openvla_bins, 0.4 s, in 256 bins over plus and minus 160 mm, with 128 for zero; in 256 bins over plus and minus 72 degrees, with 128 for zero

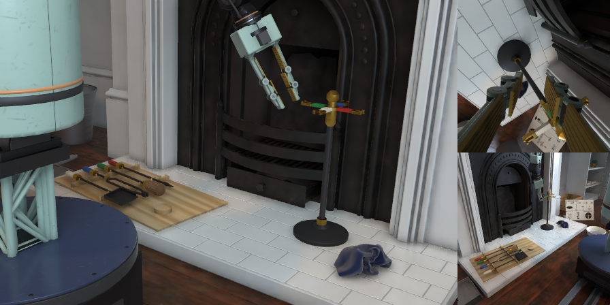R 171 -167 1671, 45 88 17, 85 -48 22, 42. Base. Camera 794, 3 -95 -30

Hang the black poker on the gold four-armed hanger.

102 156 149 116 121 123 60 128 128 128
